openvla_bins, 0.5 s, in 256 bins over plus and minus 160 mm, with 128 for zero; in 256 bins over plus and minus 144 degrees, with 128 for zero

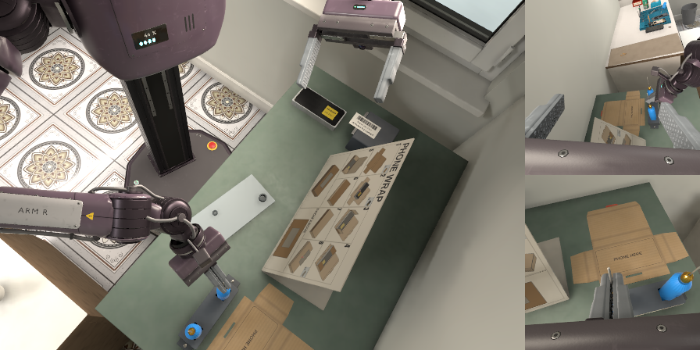R -84 234 753, 43 77 47, -71 61 -35, 1. L 113 -131 519, -32 95 1, -83 -28 48, 110. Base. Camera 974, 10 -40 -91

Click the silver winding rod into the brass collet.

127 132 136 128 128 128 1 128 128 128 128 128 128 255 128 128 128
